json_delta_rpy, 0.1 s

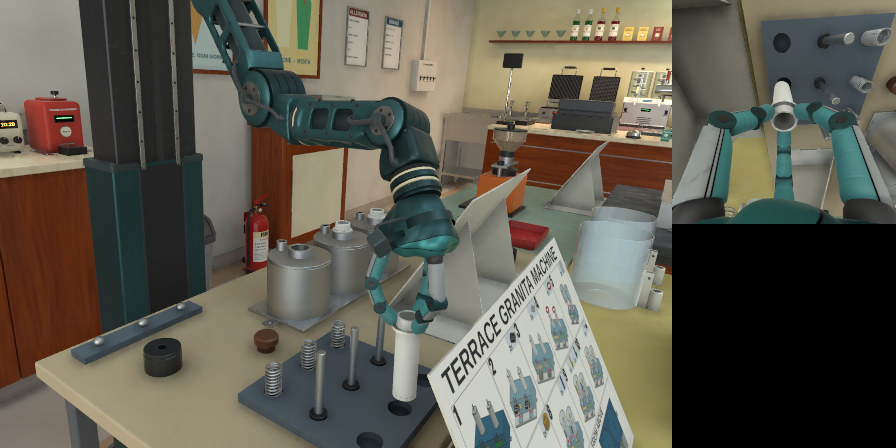R 611 -132 957, 0 0 -100, -84 55 0, 26, tips 0 -21 152, 19 11 153, -18 11 152. Base. Camera 834 -655 1246, -53 80 -29, 82 56 5

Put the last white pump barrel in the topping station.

{"arm": {"position": {"x": -5.4, "y": 5.4, "z": 17.5}, "rotation": {"roll": 0.1, "pitch": -0.1, "yaw": 0.5}, "grip": 0.08}}
